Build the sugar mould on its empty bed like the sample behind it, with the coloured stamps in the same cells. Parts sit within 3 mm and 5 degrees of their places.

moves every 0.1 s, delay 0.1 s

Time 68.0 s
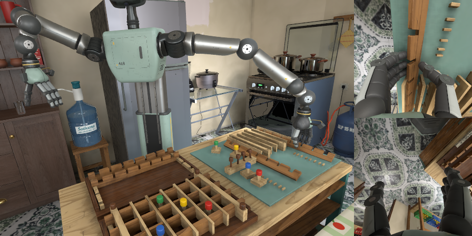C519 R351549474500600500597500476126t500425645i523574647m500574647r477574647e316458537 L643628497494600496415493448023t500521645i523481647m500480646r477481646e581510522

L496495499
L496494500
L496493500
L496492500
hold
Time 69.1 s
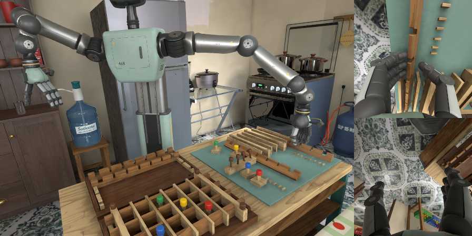C519 R351549474500600500597500476126t500425645i523574647m500574647r477574647e316458537 L640625496494600496415493448023t500521645i523481647m500480646r477480646e582507524

Lt500495500m500504500
Lt500495500i500505500m500504500r500505500
Lt500495500i500505500m500504500r500505500
Lt500495500i500505500m500504500r500505500
Lt500495500i500505500m500505500r500505500
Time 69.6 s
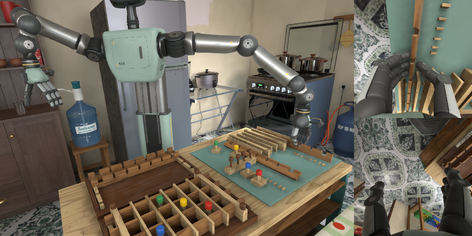C519 R351549474500600500597500476126t500425645i523574647m500574647r477574647e316458537 L640625496494600496415493448012t500515645i523487647m500485646r477486647e582507524

Lt500495500i500505500m500505500r500505500
Lt500500499i500505500m500505500r500501500
Lt500500499i500500499m500505500
Lt500493497i500503498m500502499r500504498
Lt500482492i500507496m500505497r500509496
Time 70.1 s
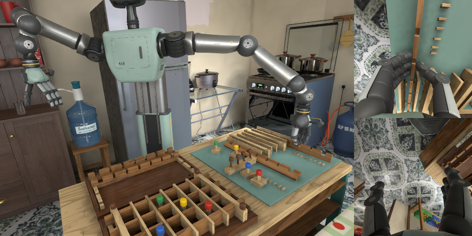C519 R351549474500600500597500476126t500425645i523574647m500574647r477574647e316458537 L640625496494600496415493448005t500514645i523491647m500491647r477490647e582507524

Lt500474487i500512495m500510495r500513494
Lt500473485i500513494m500512494r500514494
L499495501t500475486i500514494r500515494
L500489501m500513494
L500477502
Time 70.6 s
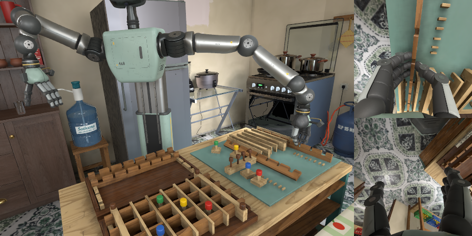C519 R351549474500600500597500476126t500425645i523574647m500574647r477574647e316458537 L640624495494600496414493449002t500510645i523491646m500491646r477490646e582506525

L500463503r500515493
L494457502e505477517
Re501500498 L485460500501500501500e503472516
L480468497501497501500e501473515
L479479495501494500500e500479513
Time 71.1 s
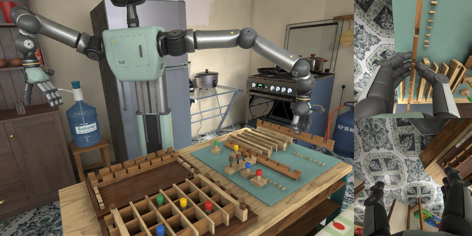C519 R351549474500600500597500476126t500425645i523574647m500574647r477574647e316457536 L639608496495600496415493448002t500511645i523491646m500491646r477491647e584496534

L474489493501491500500e500485511
L464498491501489500500
L456499489501488500500
L449499489501487500500
L446499487501487500500
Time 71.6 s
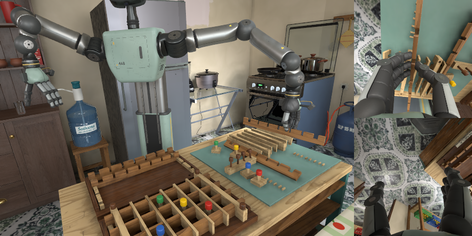C519 R351549474500600500597500476126t500425645i523574647m500574647r477574647e316458536 L622602491496600498425495434002t500511645i523491646m500491646r477491647e584488542

L446499487502486500500
L446499487502486500500
L447499487501487500500e501507499
L446499486501487500500
L446499487502486500500
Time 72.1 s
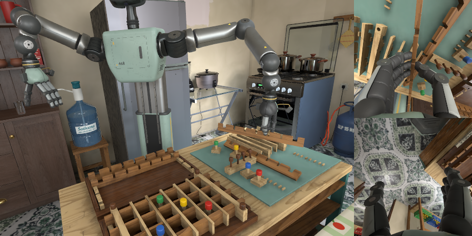C519 R351549474500600500597500476126t500425645i523574647m500574647r477574647e316458536 L592602483497600500444498417002t500511645i523491646m500491646r477491647e584488545

L445499487502486500500
L446499487501486500500
L445499487501486500500
L445499487501486500500
L446499487502486500500
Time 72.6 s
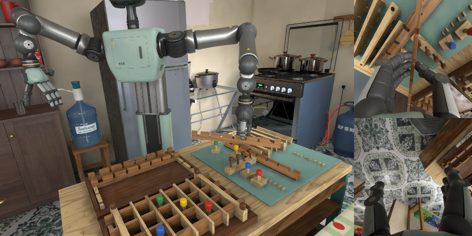C519 R351549474500600500597500476126t500425645i523574647m500574647r477574647e316458536 L563602476497600502467501406002t500511645i523491646m500491646r477491647e584493536

L445498487502486500500
L444498487501486500500
L445499487501486500500
L446499486501486500500
L447499487502486500500e479517455
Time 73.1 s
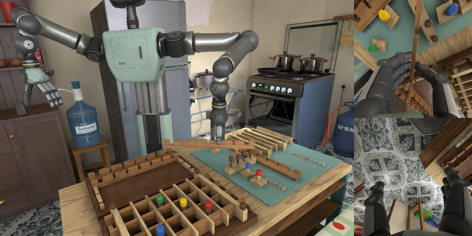C519 R351549474500600500597500476126t500425645i523574647m500574647r477574647e316458537 L534602468497600504492504400002t500511645i523491646m500491646r477491647e580503517

L446499487502486500500
L446498486501486500500
L446499488501486500500e467508455
L446499488501486499500e463496453
L447498487501486499500e460489455
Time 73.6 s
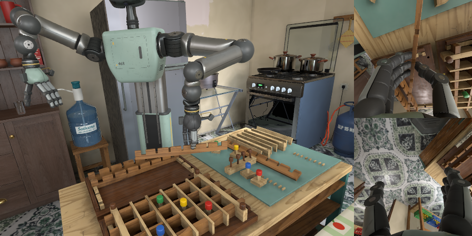C519 R351549474500600500597500476126t500425645i523574647m500574647r477574647e316458537 L504602461496600507518507402002t500511645i523491646m500491646r477491647e567511493

L449499488501485500500e458489460
L457500490501485500500e462489468
L470500493501485500500e471492478
L475502494501488500500e476499484
L473506494500493501500e475505485
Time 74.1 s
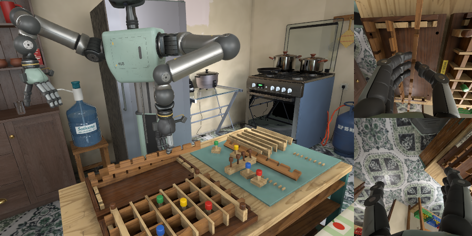C519 R350549474500600500597500476126t500425645i523574647m500574647r477574647e316458537 L480602455495600508544510411002t500511645i523491646m500491646r477491647e547505474

L471513493500497501500
L473520493
L481521496
L491516499
L498509501
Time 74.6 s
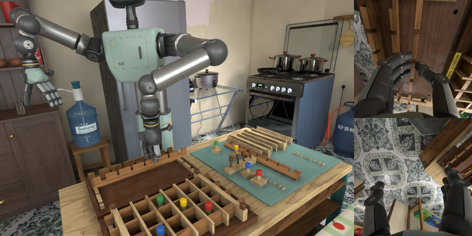C519 R350549474500600500597500476126t500425645i523574647m500574647r477574647e316458537 L466610451495599509550511414002t500511645i523491646m500491646r477491647e534510467

hold
L501500501t500476487i500513495r500516493
hold
hold
L500500501500499499500
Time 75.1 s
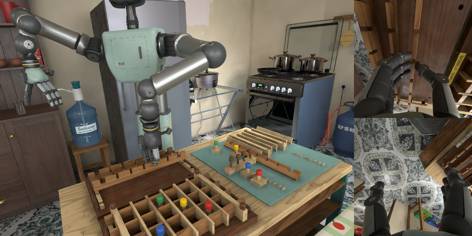C519 R351549474500600500597500476126t500425645i523574647m500574647r477574647e316458537 L465613451494599509550511414002t500511645i523491646m500491646r477491647e533512467

L500502501
L500504501
L500505500501500500500
L501505500501499499500
L500504500501499499500
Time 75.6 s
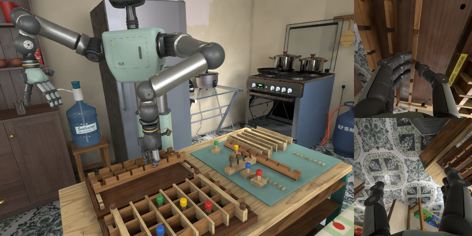C519 R351549474500600500597500476126t500425645i523574647m500574647r477574647e316458537 L465615451495599510551511415002t500511645i523491647m500491646r477491647e531513466

L497502499
L497502499
L499503500
L500504501499500501500
L500504501498500502500
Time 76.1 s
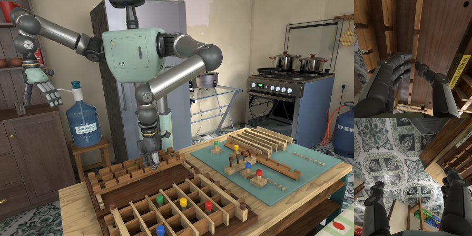C519 R351549474500600500597500476126t500425645i523574647m500574647r477574647e316458537 L465617450496599511552511415002t500511645i523491647m500491646r477491647e529514466

L500505501
L500505501499500502500
L500504501
hold
hold
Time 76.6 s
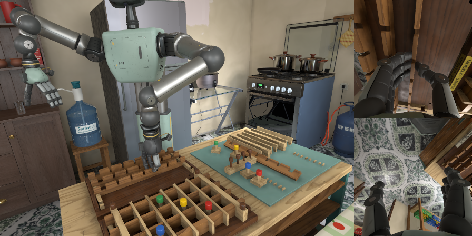C519 R351549474500600500597500476126t500425645i523574647m500574647r477574647e316458537 L465620450493599509551511415002t500511645i523491647m500491646r477491647e531515467

Lt500485494i500508497m500508497r500510496
L500500501t500497499i500502499m500501499r500502499
L500499501t500501500i500499500m500499500r500499500
L500497501
L501492501t500500499i500499500m500499500r500499500
L502485500t500500499i500499500m500499500
L509476501t500503500i500496500m500496500r500496500
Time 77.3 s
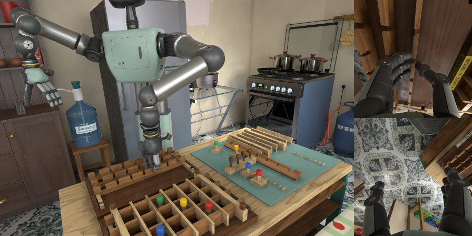C519 R351549474500600500597500476126t500425645i523574647m500574647r477574647e316458537 L465618450493599509551511415006t500513645i523489647m500489646r477489647e532515467

L516472503t500508500i500492500m500493500r500492500
L518481503499504500500t500511500i500489500m500489500r500489500
L517491502498508500500t500513500i500488500m500488500r500488500
L521497502498511500500t500510500i500490500m500490500r500490500e516492508
L528499503498512501500e520493511
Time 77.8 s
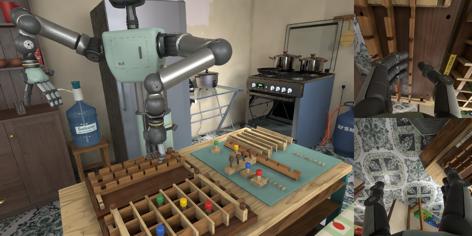C519 R351549474500600500597500476126t500425645i523574647m500574647r477574647e316458537 L472608451493600507546510412025t500522645i523479647m500479646r477479647e540509470

L539499505498514501500
L549499507497517500500
L554499508496519500500
L556499507497519501500
L555500507497519501500
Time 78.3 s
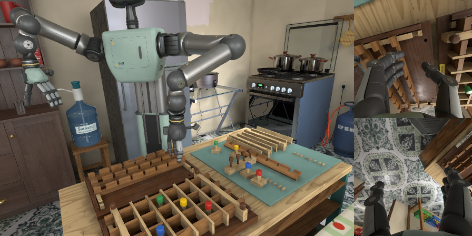C519 R351549474500600500597500476126t500425645i523574647m500574647r477574647e316458537 L494608453494600503519504402037t500528645i523473647m500473647r477473647e557506482

L554500507497519500500
L554499507497519500500
L555499507496519501500
L555499507496519501500
L554499508497519500500
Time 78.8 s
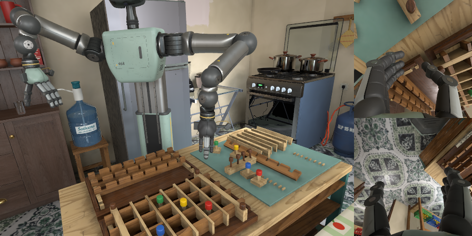C519 R351549474500600500597500476126t500425645i523574647m500574647r477574647e316458537 L524608456493600499483498401037t500528645i523473647m500473647r477473647e575504505

L554499507497519500500
L555500507496519500500
L554500507496519500500
L554499507497519501500e506500526
L553498507497519501500e504502521
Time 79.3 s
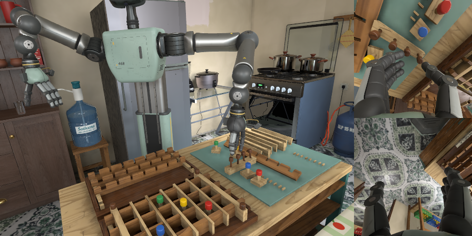C519 R351549474500600500597500476126t500425645i523574647m500574647r477574647e316458537 L555608459491599494450491414037t500528645i523473647m500473647r477473647e583502525

L553499507496519500500
L547499506496518500500
L542499506497516500500
L530500504497515500500
L520502504498513500500
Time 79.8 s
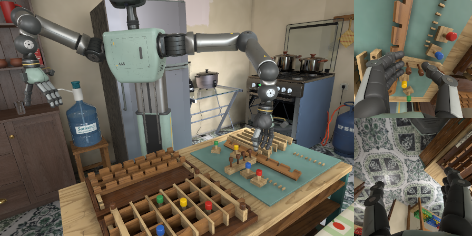C519 R351549474500600500597500476126t500425645i523574647m500574647r477574647e316458537 L582608462488599492425485436037t500528645i523473647m500473647r477473647e584502533

L518506504498509500500
L520512503499505499500
L518522503
L512528502
L506523502
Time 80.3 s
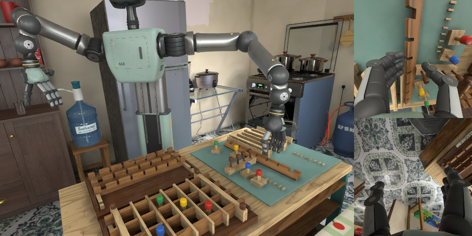C519 R351549474500600500597500476126t500425645i523574647m500574647r477574647e316458537 L593615463487599491416484448037t500528645i523473647m500473647r477473647e584502529

L501514502
L499506502499500500500
hold
hold
hold
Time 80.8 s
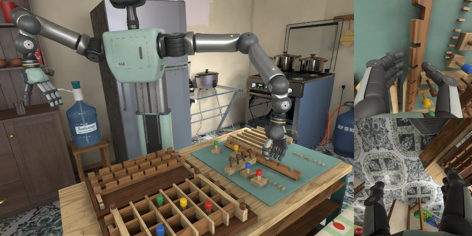C519 R351549474500600500597500476126t500425645i523574647m500574647r477574647e316458537 L595623463486599491416484448037t500528645i523473647m500473647r477473647e583504525

hold
hold
hold
L498498501
hold
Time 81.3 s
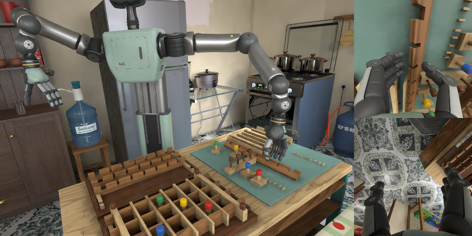C519 R351549474500600500597500476126t500425645i523574647m500574647r477574647e316458537 L595623463487599491416484448037t500528645i523473647m500473647r477473647e583504525

hold
hold
L498507500
L496514499
L493512498
L493506497
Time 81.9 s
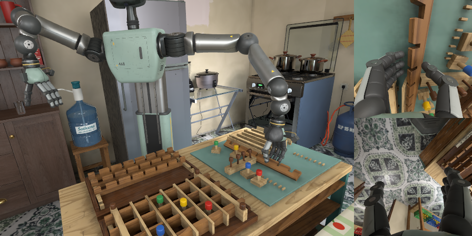C519 R351549474500600500597500476126t500425645i523574647m500574647r477574647e316458537 L594626463486599491416484448037t500528645i523473647m500473647r477473647e582504523

L493503497
L494501498
L496498499
L498494500
L498493500
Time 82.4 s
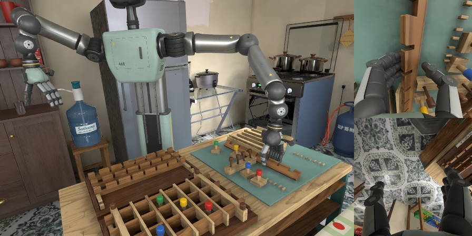C519 R351549474500600500597500476126t500425645i523574647m500574647r477574647e316458537 L591628461486599491416484448037t500528645i523473647m500473647r477473647e582505521

L498492500
L499491501
L500490502
L500493502
hold
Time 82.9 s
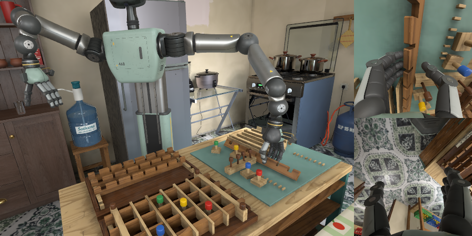C519 R351549474500600500597500476126t500425645i523574647m500574647r477574647e316458537 L590624461487599491416484448037t500528645i523473647m500473647r477473647e582504523

hold
Lt500498500i500503500m500502500r500503500
Lt500495500i500506500m500505500r500506500
hold
Lt500495500i500506500m500505500r500506500
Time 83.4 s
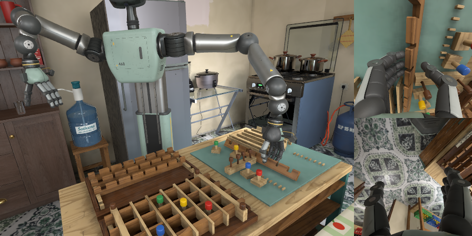C519 R351549474500600500597500476126t500425645i523574647m500574647r477574647e316458537 L591624461486599491416484448033t500526645i523476647m500475647r477476647e582504524

Lt500495500i500506500m500505500r500506500
Lt500495500i500506500m500505500r500506500
Lt500495500i500506499m500505500r500506499
Lt500495500i500506499m500505500r500506499
Lt500495500i500506500m500505500r500506500
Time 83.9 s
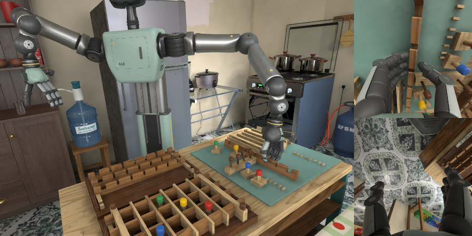C519 R351549474500600500597500476126t500425645i523574647m500574647r477574647e316458537 L590624461486599491416484448019t500519645i523484647m500482647r477484647e582504524

Lt500495500m500505500r500505500
Lt500495500i500505500m500505500r500505500
Lt500500499i500501500m500505500r500501500
Lt500500499m500505500
Lt500493497i500504498m500502499r500504498
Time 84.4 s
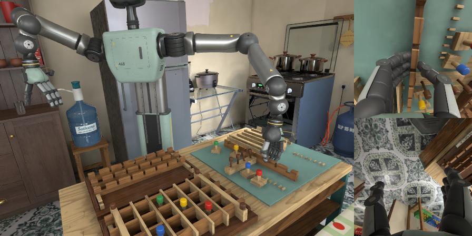C519 R351549474500600500597500476126t500425645i523574647m500574647r477574647e316458537 L590624461486599491416484448011t500517646i523488647m500488647r477488647e582504524

Lt500483493i500509496m500506497r500509496
Lt500474488i500513495m500510495r500513495
L499497501t500472486i500515494m500513494r500514494
L499492501t500474487r500515494
L499485501
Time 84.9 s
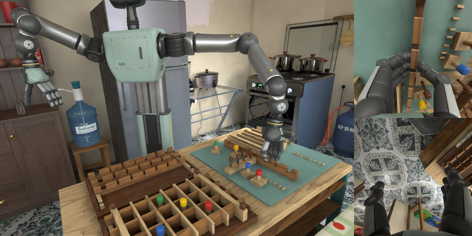C519 R351549474500600500597500476126t500425645i523574647m500574647r477574647e316458537 L590623461487599491416484448008t500515645i523489647m500489646r477489647e582504524

L499472501
L497461501
L492458501
L486464500501499501500
L484476498501496501500
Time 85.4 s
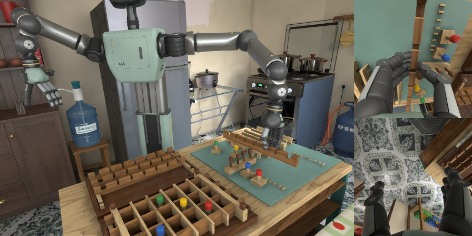C519 R351549474500600500597500476126t500425645i523574647m500574647r477574647e316458537 L589606461487599490416484448008t500515645i523490647m500489646r477488647e584501532

L483488497502492500500
L478495497503489500500
L470497496503486500500
L463498495503484499500
L456498493503483499500
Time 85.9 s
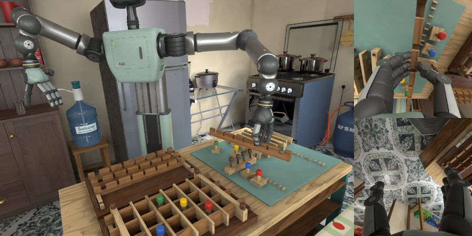C519 R351549474500600500597500476126t500425645i523574647m500574647r477574647e316458537 L576602458489599492428486432008t500515645i523490647m500489646r477488647e584500533

L453498492503482500500
L454499493503482500500
L453499492503482500500
L453498492503482500500
L454498493503482500500
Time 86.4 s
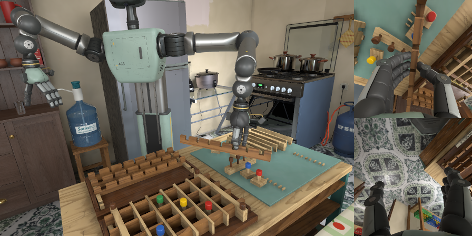C519 R351549474500600500597500476126t500425645i523574647m500574647r477574647e316458537 L551602454492600495454491412008t500515645i523490647m500489646r477488647e582502523

L453498493503482500500e488501466
L453499493503481500500e485499463
L454499492503481500500e483499463
L455499493503482499500
L454497492503482499500
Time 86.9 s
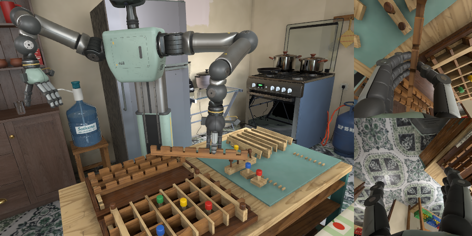C519 R351549474500600500597500476126t500425645i523574647m500574647r477574647e316458536 L526602450494600498487498401008t500515645i523490647m500489646r477489647e575502505

L453498492503482500500
L455499493502482500500
L454499493502481500500
L457499494503482500500
L463499494503482500500
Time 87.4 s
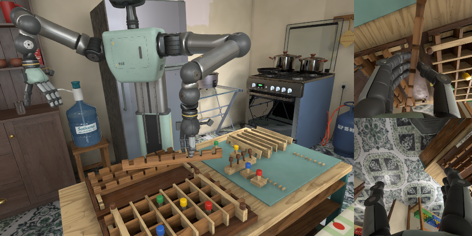C519 R351549474500600500597500476126t500425645i523574647m500574647r477574647e316458537 L502602445495600502521503402008t500515645i523490647m500489646r477489647e562504487

L472500496503482500500
L481500498502484500500
L485501498502486500500t500476488m500514494r500516493
L481504497501491500500e481502486
L475509496500496500500
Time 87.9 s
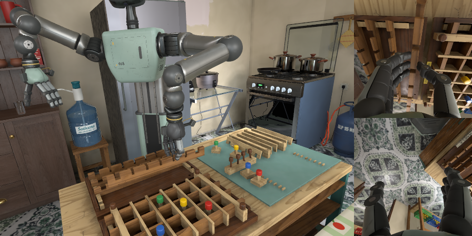C519 R351549474500600500597500476126t500425645i523574647m500574647r477574647e316458537 L489603443495600506549508413008t500515645i523489647m500489646r477489647e551507477

L474515496
L479520497
L488518499
L496512500
L500505501
